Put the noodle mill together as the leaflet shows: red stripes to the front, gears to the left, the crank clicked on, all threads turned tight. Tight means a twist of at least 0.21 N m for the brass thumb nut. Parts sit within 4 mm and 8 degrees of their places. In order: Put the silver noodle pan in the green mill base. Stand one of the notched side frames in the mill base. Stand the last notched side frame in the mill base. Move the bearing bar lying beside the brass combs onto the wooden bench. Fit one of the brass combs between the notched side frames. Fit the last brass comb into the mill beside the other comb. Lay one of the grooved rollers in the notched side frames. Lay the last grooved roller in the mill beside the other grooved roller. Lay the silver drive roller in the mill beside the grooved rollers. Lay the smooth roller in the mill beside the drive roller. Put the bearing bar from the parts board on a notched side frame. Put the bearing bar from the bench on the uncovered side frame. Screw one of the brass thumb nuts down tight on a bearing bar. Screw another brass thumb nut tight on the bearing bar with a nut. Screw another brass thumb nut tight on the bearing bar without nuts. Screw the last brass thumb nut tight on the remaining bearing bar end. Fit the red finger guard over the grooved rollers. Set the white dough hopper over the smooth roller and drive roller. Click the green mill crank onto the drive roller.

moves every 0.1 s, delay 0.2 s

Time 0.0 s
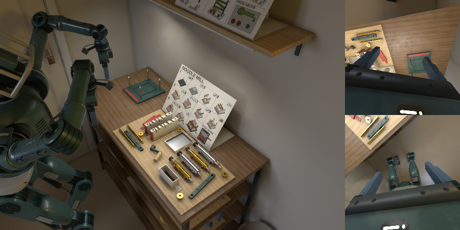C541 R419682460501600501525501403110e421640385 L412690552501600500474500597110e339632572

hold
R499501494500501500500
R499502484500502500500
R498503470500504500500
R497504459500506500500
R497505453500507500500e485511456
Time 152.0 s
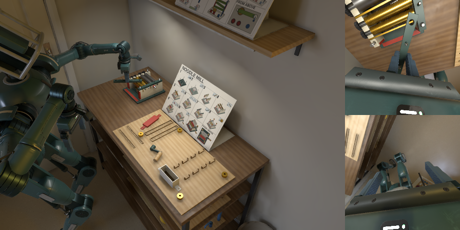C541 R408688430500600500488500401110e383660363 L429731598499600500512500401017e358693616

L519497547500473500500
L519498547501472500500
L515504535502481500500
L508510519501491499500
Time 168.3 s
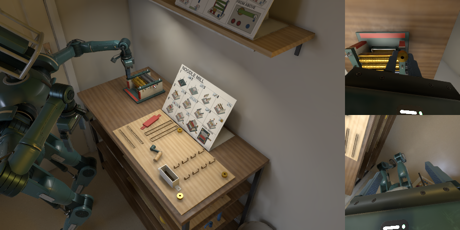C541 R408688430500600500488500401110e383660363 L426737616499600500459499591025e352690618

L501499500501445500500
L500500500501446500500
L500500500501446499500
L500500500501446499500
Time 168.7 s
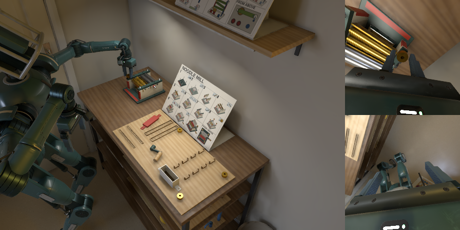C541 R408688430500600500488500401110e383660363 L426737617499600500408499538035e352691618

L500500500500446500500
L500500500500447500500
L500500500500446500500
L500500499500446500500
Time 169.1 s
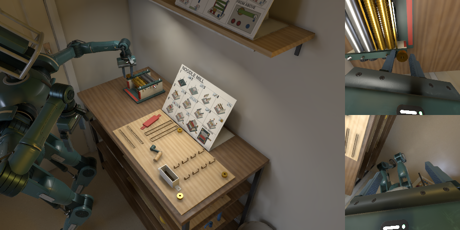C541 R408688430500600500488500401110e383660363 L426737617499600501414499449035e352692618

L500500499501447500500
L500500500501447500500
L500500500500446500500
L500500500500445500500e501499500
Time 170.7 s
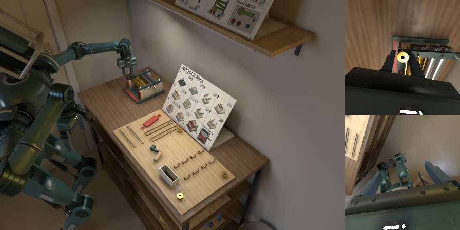C541 R408688430500600500488500401110e383660363 L426737616499600499577501564035e352694617

L500500500500489500500
hold
L500500500
L500500500500504500487
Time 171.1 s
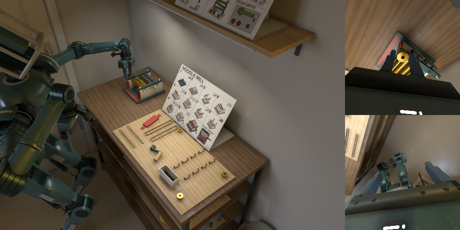C541 R408688430500600500488500401110e383660363 L426737616499600500548501588035e352694617

L500500500500520500500
L500500500500537500500
L500500499499544500500
L500500499499546500500
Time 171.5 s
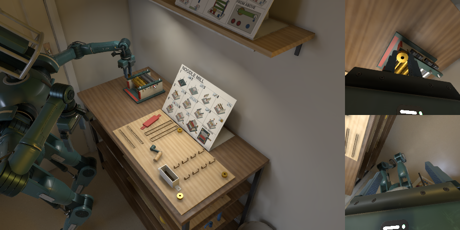C541 R408688430500600500488500401110e383660363 L426737617499600500565500576027e352693617

L500500499499546500500
L500500499500546500500
L500500499500546500500
L500500499499546500500
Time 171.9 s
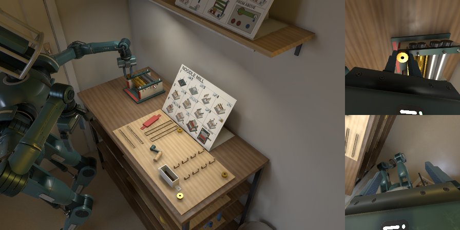C541 R408688430500600500488500401110e383660363 L426737617499600500597501526027e352693617

L500500499499546500500
L500500500500546500500
L499500500500546500500
L499500500499546500500
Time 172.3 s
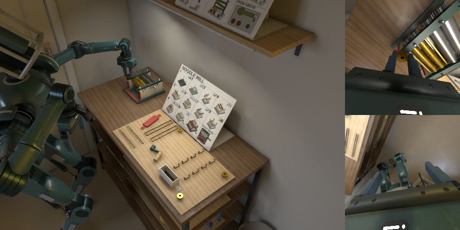C541 R408688430500600500488500401110e383660363 L426737617499600500590501457027e352693617

L499500500499545500500
L500500500499545500500
L500500500500546500500
L499500500500545500500
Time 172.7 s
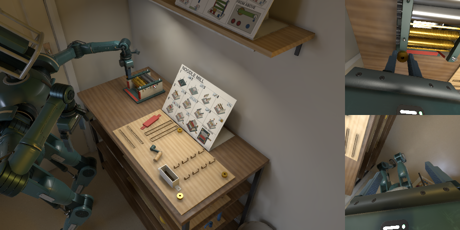C541 R408688430500600500488500401110e383660363 L426737617499600500534500406027e352692618

L499500500499545500500
L500500500499546500500
L500500500500546500500
L500500500500545500500
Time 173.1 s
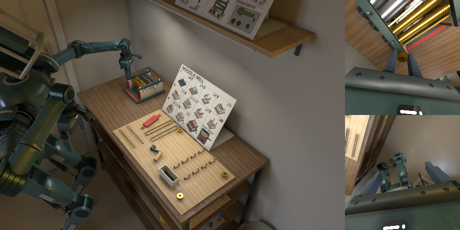C541 R408688430500600500488500401110e383660363 L426737617499600500474500404027e352692618

L500500500499545500500
L500500500499546500500
L500500501500546500500
L500500501500546500500
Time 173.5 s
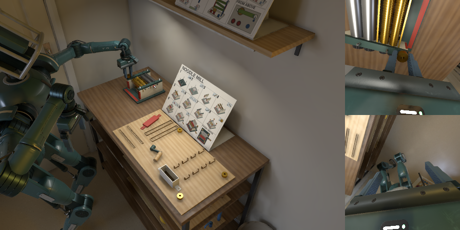C541 R408688430500600500488500401110e383660363 L426738616499600500413500450027e352692618

L500500501500545500500
L500500500500545500500
L500500500500546500500
L500500500499546500500
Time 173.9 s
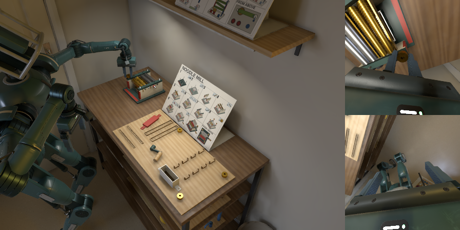C541 R408688430500600500488500401110e383660363 L426738616499600500400499509027e352691618

L500500500499546500500
L500500500500546500500
L501500500500544500500
L501500500499530500500
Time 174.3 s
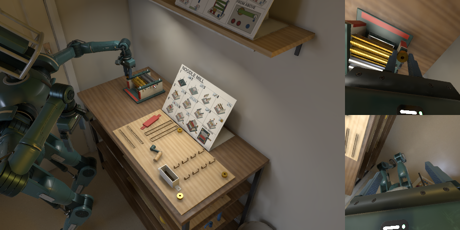C541 R408688430500600500488500401110e383660363 L426738616499600500430500571027e352691618

hold
L501500500500502499500
hold
hold
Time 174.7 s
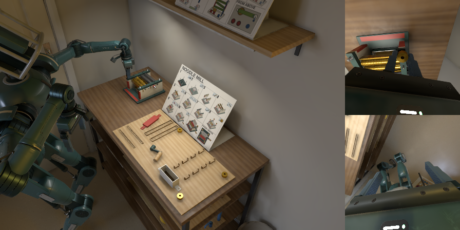C541 R408688430500600500488500401110e383660363 L426738617499600500467500594027e352691618

L501500500500477500510
L501500500500453500508
L500500500500445500500
L499500500501445500500
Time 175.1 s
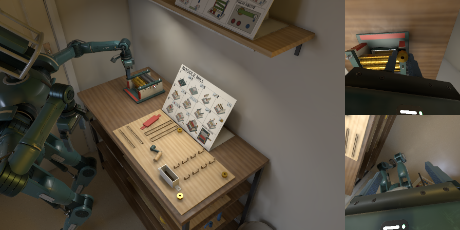C541 R408688430500600500488500401110e383660363 L426738617499600500455500589031e352691618

L500500500501445500500
L500500500500445500500
L500501500500445500500
L500500500500446500500
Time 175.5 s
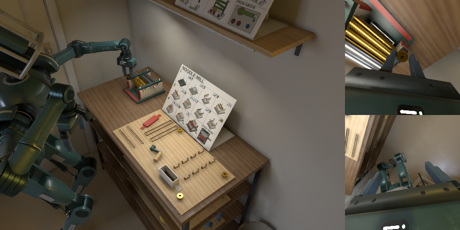C541 R408688430500600500488500401110e383660363 L426737617499600500404499526035e352692618

L500500500500445500500
L500500500501445500500
L500500500501445501500
L500500500500445500500
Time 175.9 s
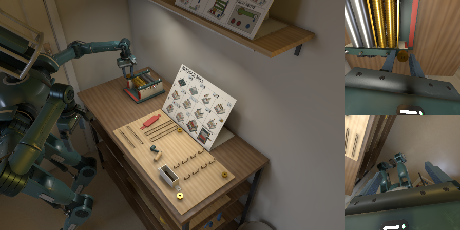C541 R408688430500600500488500401110e383660363 L426738617499600500416499446035e352693618

L500500500500445500500
L500500500501446500500
L500500500501445500500
L500500500500445500500
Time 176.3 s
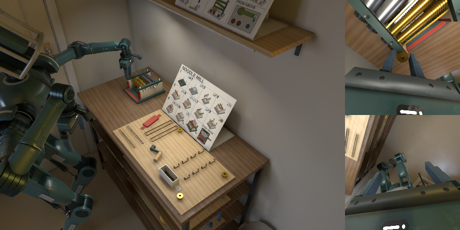C541 R408688430500600500488500401110e383660363 L426738617499600500484500401035e352693617

L500500500500445500500
L500500500500445500500e501499500
L500500500500445500500
L500500500501446501500
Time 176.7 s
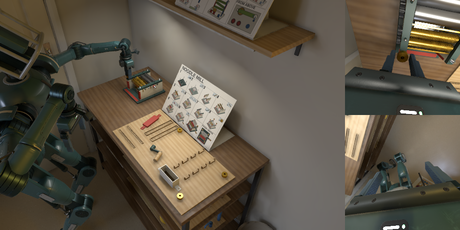C541 R408688430500600500488500401110e383660363 L426738617499600500571501429035e352694617

L500500500501446501500
L500500500500445500500
L499500500500445500500
L500500500500445500500
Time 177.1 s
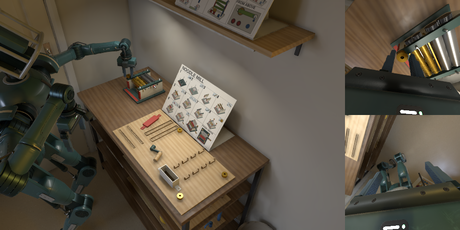C541 R408688430500600500488500401110e383660363 L426738617499600500600501494035e353695617

L501500500501446500500
L500500500501450501500
L500500499500469500500
L500500500500488500500
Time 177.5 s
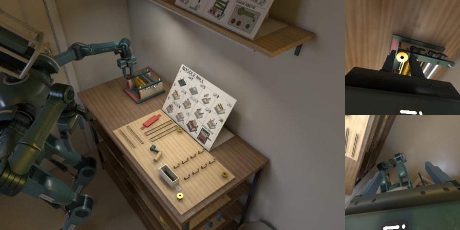C541 R408688430500600500488500401110e383660363 L426738617499600500571501571035e353696617

hold
L500500500
L500500500499504500487
L500500500499520500500
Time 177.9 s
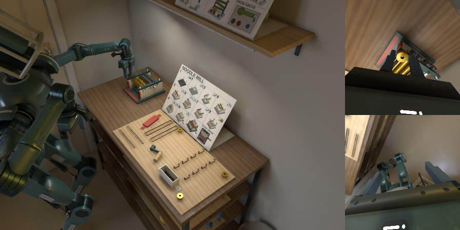C541 R408688430500600500488500401110e383660363 L426738617499600500548501588035e353696617

L500500500500537500500
L500500500500544500500
L500500500500545500500
L500500500500546499500
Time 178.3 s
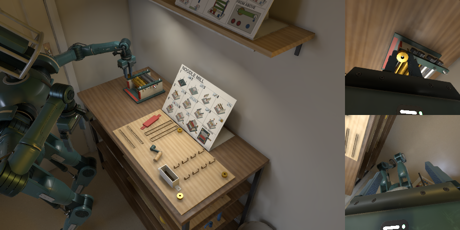C541 R408688430500600500488500401110e383660363 L426738616499600500571501570027e353696617

L500500500499546500500
L500500500499545500500
L500500500500545500500
L500500500500546500500
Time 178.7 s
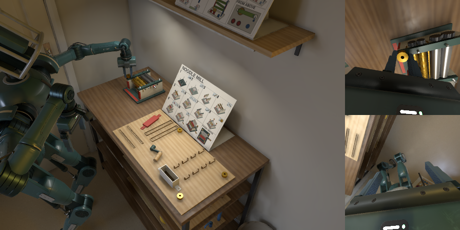C541 R408688430500600500488500401110e383660363 L426738616498600500600502508027e353695617

L500500500499546500500
L500500500499545500500
L500500500499545500500
L500500500499546499500
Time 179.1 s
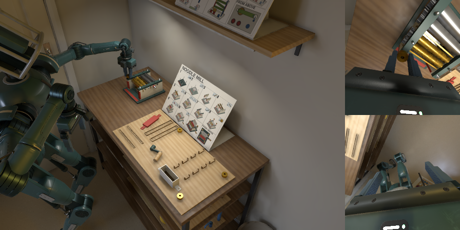C541 R408688430500600500488500401110e383660363 L426738616498600500581501442027e353694617

L500500500499545499500
L500500500500545500500
L500500500500546500500
L500500500499546500500
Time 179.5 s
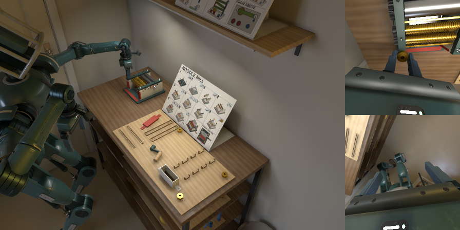C541 R408688430500600500488500401110e383660363 L426738617499600500518501402027e353694617

L500500500499545500500
L500500500499546500500
L500500500499546500500
L500500500499545500500
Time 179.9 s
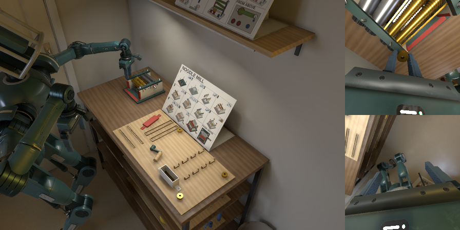C541 R408688430500600500488500401110e383660363 L426738617499600501458500409027e352693617

L500500500499545500500
L500500500500546500500
L500500500500546500500
L500500500500545500500
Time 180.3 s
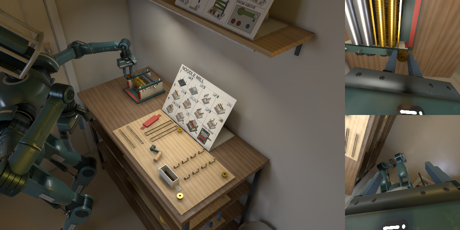C541 R408688430500600500488500401110e383660363 L426738617499600500409500458027e352693618

L500500500499545500500
L500500500499545500500
L500500500500546500500
L500500500500546500500
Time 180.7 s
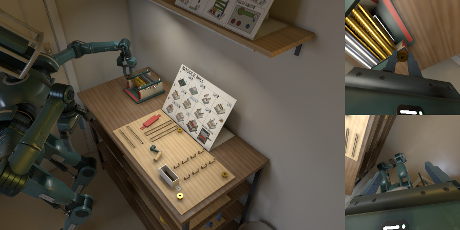C541 R408688430500600500488500401110e383660363 L426738617500600500403500525027e352692618

L500500500499546500500
L500500500499544500500
L500500500500530500500
hold
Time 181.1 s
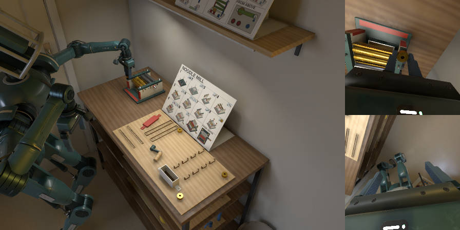C541 R408688430500600500488500401110e383660363 L426738617500600500443500582027e352692618

hold
L500500500500477500510
L500500500500454500508
L500500500500446500500
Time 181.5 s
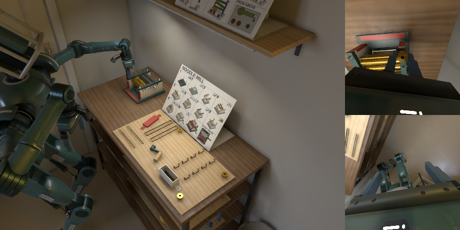C541 R408688430500600500488500401110e383660363 L426738617499600500462500592027e352692618

L500500500500445500500
L500500500501445500500
L500500500501445500500
L500500500500445500500
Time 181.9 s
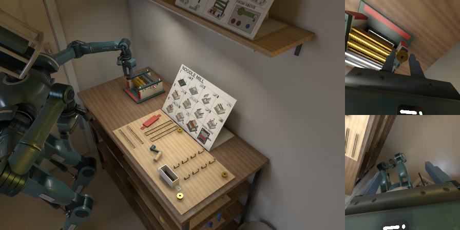C541 R408688430500600500488500401110e383660363 L426738617500600500410500545035e352692618

L500500500500445500500
L500500500500446500500
L500500500500446500500
L500500500500445501500
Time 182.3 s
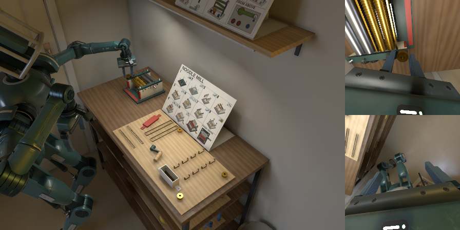C541 R408688430500600500488500401110e383660363 L426738617500600500407500463035e352693617

L500500500500445501500
L500500500501446500500
L500500500501445500500
L500500500500445500500
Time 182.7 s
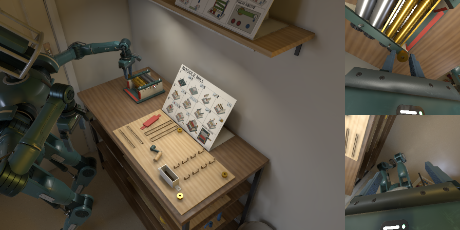C541 R408688430500600500488500401110e383660363 L426738617499600500465499406035e352694617

L500501500500446500500
L500501500500446500500
L500500500500445500500
L500499500500445501500
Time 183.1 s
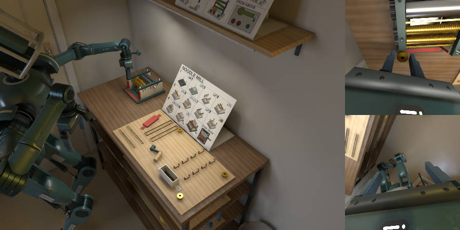C541 R408688430500600500488500401110e383660363 L426738617499600500546500411035e352695617

L500500500500445501500
L500500500501445500500
L500500500501446500500
L500500500500445501500
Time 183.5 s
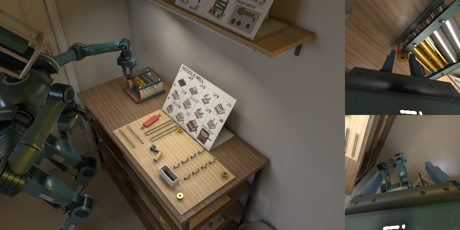C541 R408688430500600500488500401110e383660363 L426738617499600499597501475035e353696617

L500500500500445501500
L500500500500446500500
L500500500500450500500
L500500500500468500500
